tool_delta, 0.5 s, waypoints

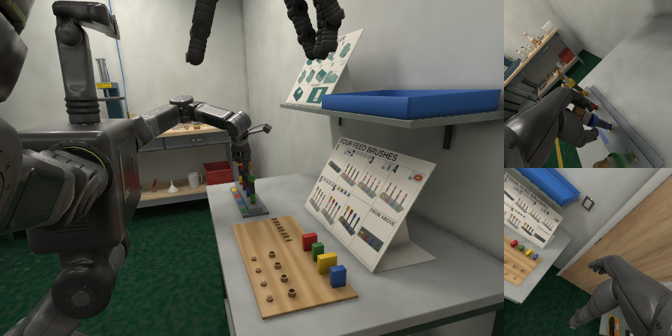R 8 -35 286, 0 100 0, 98 0 21, 96, tips 15 -12 123, 21 106 124, 4 106 125, -13 107 122, -28 104 102. L -41 314 1057, 1 100 -1, 3 -1 -100, 33, tips 15 -22 125, 24 -71 125, 6 -71 126, -10 -40 66, -21 -39 60. Base. Camera 462, -2 28 96, 100 7 0

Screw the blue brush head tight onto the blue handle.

R500500500500500499500 L500500499502499413476t500492500i500507500m500508500r500500499l501500499 B500500500
